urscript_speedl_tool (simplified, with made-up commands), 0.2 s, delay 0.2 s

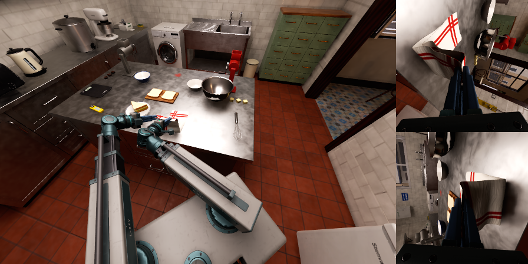R -166 561 540, 25 44 86, -11 90 -43, 3. L -256 560 559, 65 44 62, 11 -86 49, 3. Camera 709, 0 78 63, 100 0 0

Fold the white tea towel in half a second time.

right: speedl(in_tool([0.000, 0.000, 0.000, 0.00, 0.00, 0.00]), a=5)
right: rq_move(254)
left: speedl(in_tool([0.000, 0.000, 0.000, 0.00, 0.00, 0.00]), a=5)
left: rq_move(255)
